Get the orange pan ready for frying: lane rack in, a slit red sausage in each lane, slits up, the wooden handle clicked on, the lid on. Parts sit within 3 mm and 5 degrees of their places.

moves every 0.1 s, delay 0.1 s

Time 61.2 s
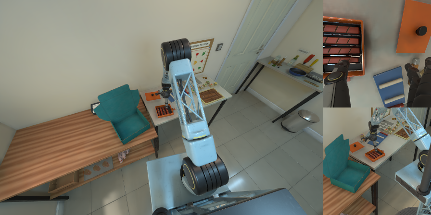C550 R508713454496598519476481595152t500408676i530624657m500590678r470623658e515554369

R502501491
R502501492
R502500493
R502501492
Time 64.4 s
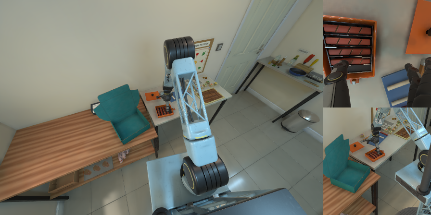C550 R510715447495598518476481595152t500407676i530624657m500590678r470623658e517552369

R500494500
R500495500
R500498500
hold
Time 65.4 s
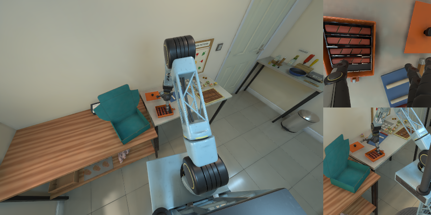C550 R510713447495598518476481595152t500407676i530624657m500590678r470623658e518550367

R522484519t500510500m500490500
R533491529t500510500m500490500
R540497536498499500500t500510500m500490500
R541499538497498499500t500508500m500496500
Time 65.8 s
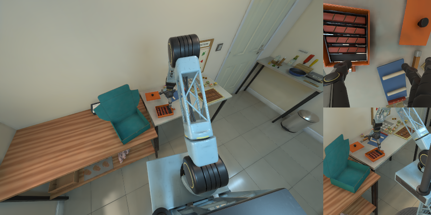C550 R521708456495598518476481595135t500419676i530624657m500578678r470623658e526552370

R541499538496497499500t500506500m500496500
R541500538496497499500t500497500m500498500r500501499
R542500538497497499500t500498501i500497503m500492501r500499500e519529520
R542500538497497498500t500498499i500501500m500499500r500502498
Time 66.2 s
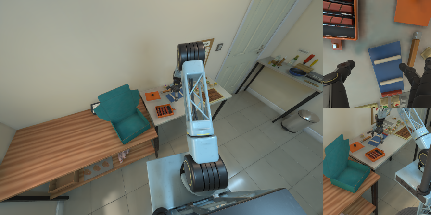C550 R539708472496599511472488595126t500423677i530624657m500573678r470623659e535564379

R541500538496496498500t500504499m500499499
R542500538496496498500t500503500i500500499m500499500r500504496
R540501536497497499500t500505501i500498502m500492501r500501499
R537501534497497499500t500502500i500501499m500501500r500503497
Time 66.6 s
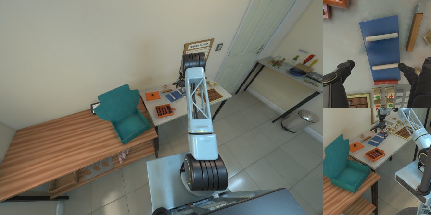C550 R557708488498600505466495594121t500425676i530622659m500570678r470621660e544581388

R533503531498498499500i500504496r500505496
R529506528499499499500i500503497
R526507524499499499500t500500499i500504497
R523515520500499499500
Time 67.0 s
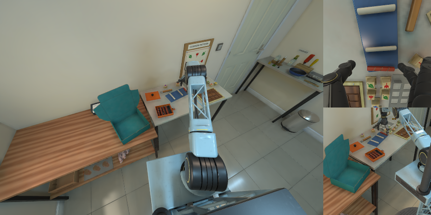C550 R570709500499600500464499593120t500427676i530622660m500570678r470624658e553603394

R517526516i500503497
R510528510i500501499
R503520504
R500509501
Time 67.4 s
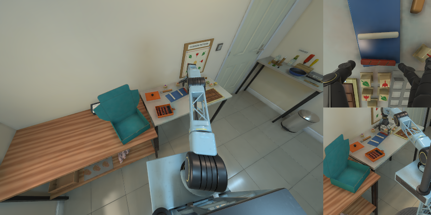C550 R577719506499600500463500593120t500427676i530625657m500571678r470625657e557621395

hold
hold
hold
hold
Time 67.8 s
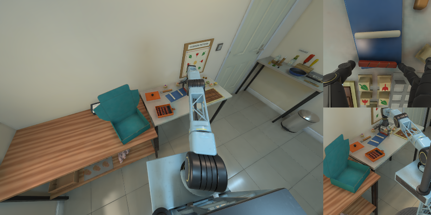C550 R577720506499600501463499593120t500427676i530625657m500571678r470625657e557621395

R500500500
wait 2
R500501500t500501500
R500503501t500504500m500496500
R500503501t500505500m500493500
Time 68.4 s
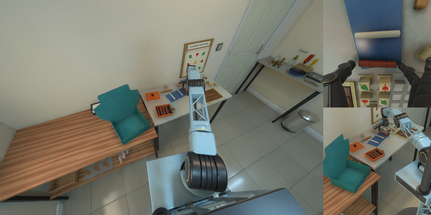C550 R577721506499600501463499593120t500427676i530625657m500571678r470625657e557622396

R500502501m500495500
Rt500503500m500495500
Rt500502500m500495500
Rt500503500
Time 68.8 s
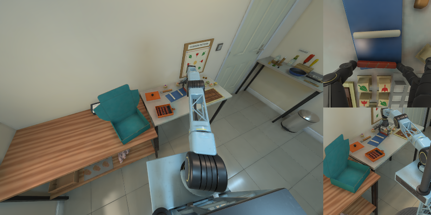C550 R577722506500600501463499593109t500432676i530625657m500564678r470625657e558623396

R500498500t500500501i500499501m500497500r500499501
R500491499t500504501i500495505m500492501r500496503
R499482498t500507501i500493506m500488501r500493506
R494475492i500493506r500493506e489460498
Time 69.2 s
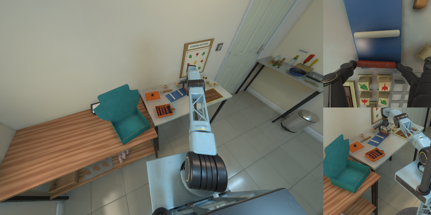C550 R577718506499600501463499593106t500432676i530621660m500561678r470621660e557619395

R488473486t500511500i500492506m500488500r500492506
R484474481i500492506r500492506
R481482476500500500500i500492506m500488499r500492506
R478491472501501500500i500492505r500492505
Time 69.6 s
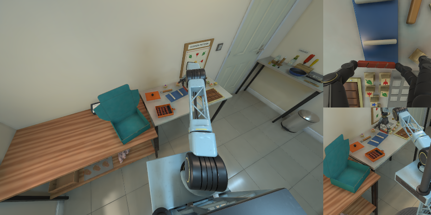C550 R570708499499600501463498593103t500434676i530612667m500560678r470612667e550596392

R475495470502501501500i500492505m500488500r500492505
R474496467503502502500t500506500i500494504m500491500r500493504
R473497464504503502500t500504500i500494503m500494500r500493504
R470498461506503502500t500502500i500498501m500497500r500496502
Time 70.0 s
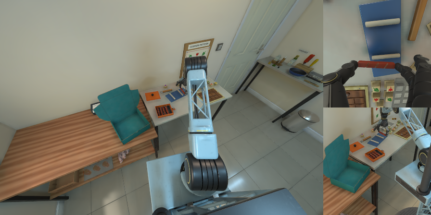C550 R559707485497600507466493594101t500435676i530604673m500559678r470603673e543574385

R466498458506503503500t500501500i500502498m500498500r500500499
R466499455506504503500i500506496m500499500r500506496
R466499455506504503500t500501500i500508495m500499500r500510494
R465499456507504502500t500500501i500509494m500499500r500511494
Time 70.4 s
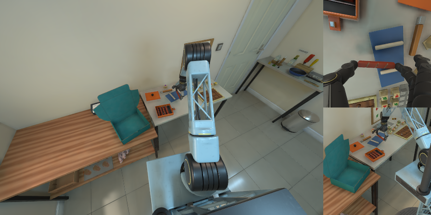C550 R545706467494598518472481594103t500434676i530607670m500561678r470606670e538556374

R465499456507503502500t500502501i500508495m500496501r500508495
R466500456505503502500t500504501i500502499m500495501r500501499
R466500456504503502500t500506500i500498501m500494500
R468502460t500507500i500496503m500492500r500496503
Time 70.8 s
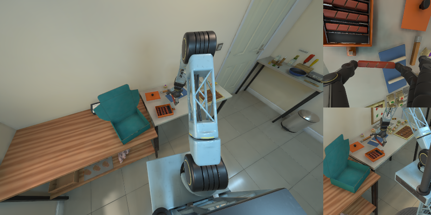C550 R530706449493596528477471593103t500434676i530613667m500560678r470612667e535544365

R472504465500500501500t500507500i500494504m500490500r500493504
R480507476i500492505r500492505
R489508486t500505500i500494504m500491500
R496506494t500504500i500496502m500492500r500496502
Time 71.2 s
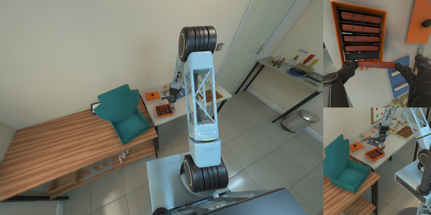C550 R521709438492596528477471593101t500435676i530605671m500560678r470604672e531541362

R499502499t500503500i500499500m500494500r500499500
Ri500502498m500496500r500503498
Rt500502500i500506496m500497500r500507496
Ri500509495m500498500r500509495
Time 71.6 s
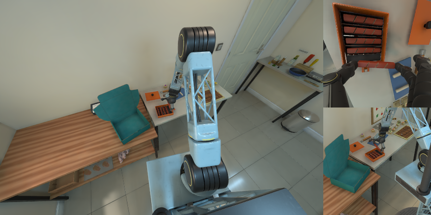C550 R520709437492596528477471593102t500435676i530606670m500560678r470606670e531542362

Rt500501500i500509494r500509494
Ri500508495r500508495
Ri500506495m500498500r500507495
Ri500505496r500505496
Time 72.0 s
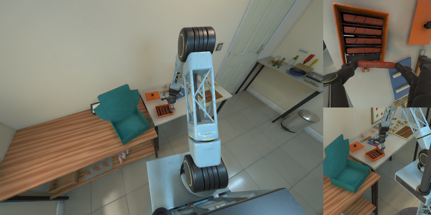C550 R520709437492596528477471593103t500434676i530616664m500561678r470617664e531542362

Ri500504497r500503497
R500501500t500503500i500502498m500496500
R500508501501500500500i500499501r500500501
R500515502501499500500t500504500i500496503m500495500r500497503
